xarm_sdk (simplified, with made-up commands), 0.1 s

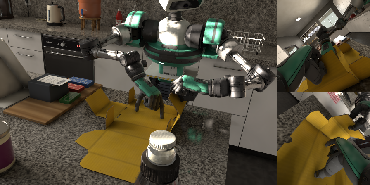R 508 39 15, 15 -3 -99, 10 99 -1, 63, tips 13 -4 124, 15 104 124, 6 43 74, -10 40 66, -22 39 60. L 519 129 103, 2 -63 -77, 0 77 -63, 0, tips 17 -43 94, 19 -51 108, 6 -46 64, -10 -43 56, -22 -42 51. Base. Camera 1342 288 474, -86 -31 -40, -36 93 5
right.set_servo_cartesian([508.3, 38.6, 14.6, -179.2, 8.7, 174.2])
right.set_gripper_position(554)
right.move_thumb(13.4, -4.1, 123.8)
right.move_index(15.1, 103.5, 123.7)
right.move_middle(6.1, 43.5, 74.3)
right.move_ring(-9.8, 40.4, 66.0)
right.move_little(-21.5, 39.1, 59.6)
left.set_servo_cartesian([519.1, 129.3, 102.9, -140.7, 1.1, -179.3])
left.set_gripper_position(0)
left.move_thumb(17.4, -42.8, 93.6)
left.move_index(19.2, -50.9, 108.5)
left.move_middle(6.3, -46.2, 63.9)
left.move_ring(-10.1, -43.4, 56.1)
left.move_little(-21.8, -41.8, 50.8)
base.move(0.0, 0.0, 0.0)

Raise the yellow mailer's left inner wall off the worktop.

right.set_servo_cartesian([509.2, 37.5, 0.5, -177.5, 8.0, 174.5])
right.set_gripper_position(360)
right.move_thumb(15.4, 11.9, 125.8)
right.move_index(15.1, 84.5, 127.7)
right.move_middle(6.1, 43.5, 71.3)
right.move_ring(-9.8, 40.4, 63.0)
right.move_little(-20.5, 39.1, 56.6)
left.set_servo_cartesian([520.1, 121.4, 92.8, -139.7, 0.7, -179.9])
left.move_thumb(19.6, -47.7, 99.8)
left.move_index(23.9, -31.7, 92.7)
left.move_middle(6.2, -45.4, 62.4)
left.move_ring(-10.2, -43.5, 56.2)
left.move_little(-21.5, -41.9, 50.9)
base.move(0.0, -0.2, 0.0)
